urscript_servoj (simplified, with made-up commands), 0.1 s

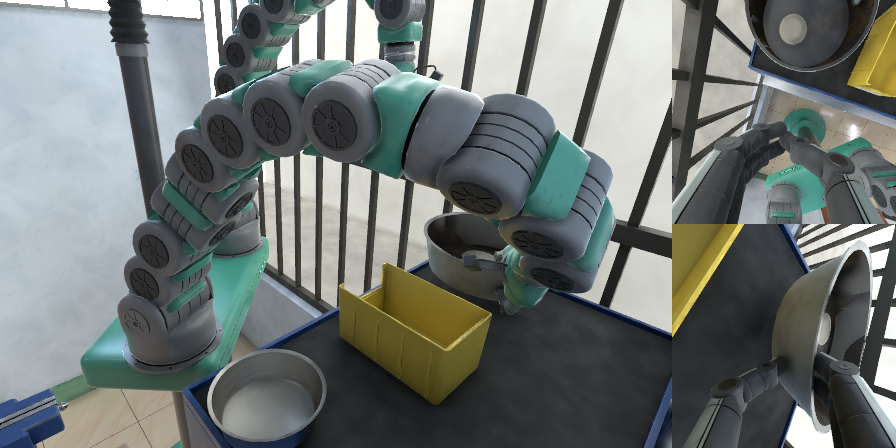R joints 20 13 8 16 31 31 -112, 641 -283 92, 11 72 -69, 10 68 73, 0, tips 0 -3 143, 12 11 147, -12 12 147. L joints -27 5 -1 12 0 37 88, 487 -23 278, 8 0 -100, -50 -86 -4, 0, tips 0 3 145, 12 -5 146, -12 -5 146. Camera 374 -838 435, -1 92 -40, 100 3 3
right: servoj([0.3408, 0.2194, 0.1414, 0.2792, 0.5339, 0.5484, -1.9500])
right: rq_move(255)
right: set_thumb([0.000, -0.003, 0.143])
right: set_index([0.012, 0.011, 0.147])
right: set_middle([-0.012, 0.012, 0.147])
left: servoj([-0.4799, 0.0914, -0.0204, 0.2177, 0.0050, 0.6417, 1.5388])
left: rq_move(255)
left: set_thumb([0.000, 0.003, 0.145])
left: set_index([0.012, -0.005, 0.146])
left: set_middle([-0.012, -0.005, 0.146])

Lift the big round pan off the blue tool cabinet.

right: servoj([0.3473, 0.2161, 0.1478, 0.2624, 0.5334, 0.5740, -1.9200])
right: rq_move(254)
right: set_thumb([0.000, 0.017, 0.131])
right: set_index([0.012, -0.012, 0.136])
right: set_middle([-0.012, -0.010, 0.135])
left: servoj([-0.4949, 0.1221, -0.0331, 0.1927, 0.0133, 0.6262, 1.5022])
left: set_thumb([0.000, 0.001, 0.144])
left: set_index([0.012, -0.004, 0.146])
left: set_middle([-0.012, -0.004, 0.146])
